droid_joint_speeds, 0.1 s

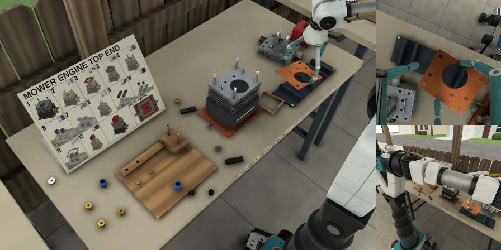R joints 92 95 -112 124 74 -75 -44, 358 -529 93, -1 -7 -100, 25 97 -7, 117, tips 0 -60 200, 60 32 199, -60 32 199. Torso joints 399. Base. Camera 55 532 1024, 40 -47 -79, -77 -64 0

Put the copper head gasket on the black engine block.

[0.11, -0.21, 0.25, 0.21, 0.16, -0.37, 0.32, 0.42, 0.000, 0.000, 0.000, -0.010, 0.000, 0.000, 0.010, -0.001, 0.000, 0.000, 0.000, 0.000, 0.00]
